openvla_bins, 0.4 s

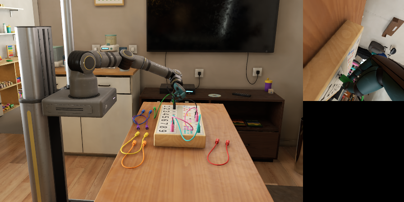R 120 -3 1454, -55 60 -59, 80 16 -58, 2, tips 15 28 105, 13 47 105, 6 38 53. Base. Camera 465, 0 -97 -26

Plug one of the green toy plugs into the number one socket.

130 130 129 137 130 121 0 128 132 125 129 124 125 128 128 128 128 128 128
